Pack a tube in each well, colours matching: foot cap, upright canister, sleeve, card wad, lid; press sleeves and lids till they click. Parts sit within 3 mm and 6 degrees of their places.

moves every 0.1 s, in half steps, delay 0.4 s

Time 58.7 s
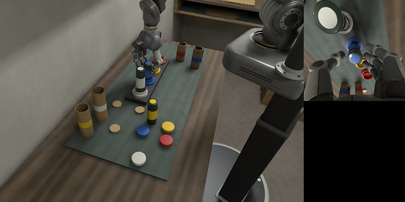C542 R503644478498600502430497572057t500459676i530539678m500539678r470539678e548493445

R506460416498508498500
R507474406500508498500
R511490398500506500500
R511502394498506500500e520496451
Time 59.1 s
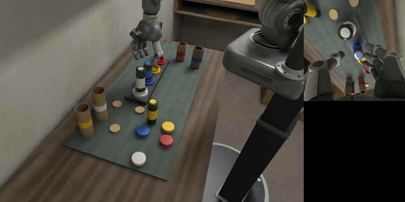C542 R502630468498600502433497575057t500459676i530539678m500539678r470539678e558486437

R515514395498506498500
R515524395498506498500
R514532401498504500500
R515534411498504500500
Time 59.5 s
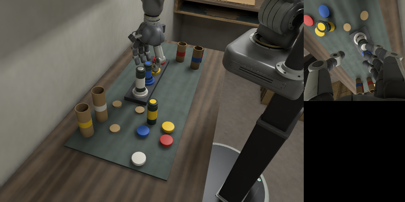C542 R504625447498600502438498578058t500459676i530539678m500539678r470539678e566481428

R512536425498504500500
R510534441498504500500
R505530468
R502524490
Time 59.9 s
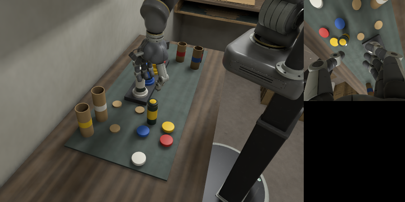C542 R507631424500600501441499581058t500459676i530539678m500539678r470539678e567483416

R500514502
hold
hold
hold
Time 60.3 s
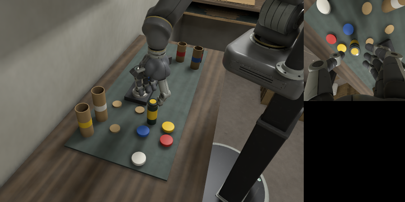C542 R509638413500600501443499582058t500459676i530539678m500539678r470539678e565487409

R500536500t500504500i500496500m500495500r500496500
R502568500t500512500i500488500m500488500r500488500
R500558500500502500500t500512500i500488500m500488500r500488500
R500530500t500508500i500493500m500494500r500493500
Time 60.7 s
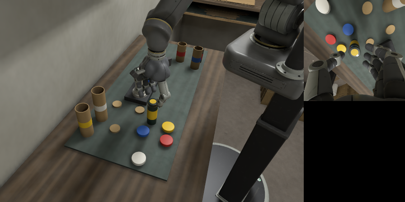C542 R509639414500600500443500582058t500459676i530539678m500539678r470539678e564488409

Rt500504499i500499500m500498499r500499500
R504502503t500505498i500499499m500496498r500499499
Rt500506498i500498499m500495498r500498499
Rm500494499
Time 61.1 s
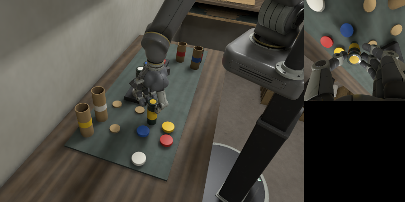C542 R508650414500600500444500583039t500468676i530529678m500530679r470529678e557494408

Rt500506499i500498500m500493499r500498500
hold
Rm500492499
Ri500499500r500499500
